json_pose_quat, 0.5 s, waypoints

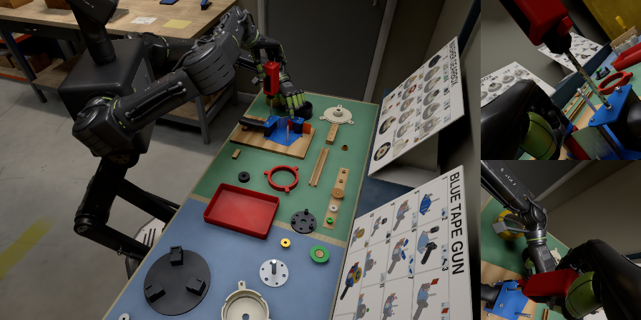R 485 132 267, 22 -17 -96, 65 76 1, 35, tips 14 20 124, 20 70 125, 4 71 125, -13 71 122, -27 86 110. L 570 116 80, 16 -63 -76, -18 73 -65, 0, tips 21 -44 80, 17 -48 124, 6 -43 75, -10 -40 66, -22 -39 60. Base. Camera 403 -824 799, -3 71 -70, 100 -3 -7
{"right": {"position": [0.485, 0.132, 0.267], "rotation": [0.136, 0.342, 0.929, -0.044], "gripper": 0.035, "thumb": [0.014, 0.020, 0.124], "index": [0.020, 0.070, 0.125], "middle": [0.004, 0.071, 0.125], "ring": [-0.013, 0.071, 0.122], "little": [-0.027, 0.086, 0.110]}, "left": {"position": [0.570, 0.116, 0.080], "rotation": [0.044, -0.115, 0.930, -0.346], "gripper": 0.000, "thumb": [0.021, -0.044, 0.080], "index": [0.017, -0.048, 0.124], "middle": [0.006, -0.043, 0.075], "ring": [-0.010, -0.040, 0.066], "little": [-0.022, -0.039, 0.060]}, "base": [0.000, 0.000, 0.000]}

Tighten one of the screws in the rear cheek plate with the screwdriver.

{"right": {"position": [0.485, 0.132, 0.261], "rotation": [0.136, 0.342, 0.929, -0.046], "gripper": 0.020, "thumb": [0.018, 0.064, 0.106], "index": [0.020, 0.046, 0.117], "middle": [0.004, 0.058, 0.120], "ring": [-0.012, 0.064, 0.120], "little": [-0.028, 0.087, 0.110]}, "left": {"position": [0.569, 0.119, 0.073], "rotation": [0.043, -0.119, 0.932, -0.340], "thumb": [0.022, -0.045, 0.081], "index": [0.019, -0.036, 0.120], "ring": [-0.010, -0.040, 0.067]}}
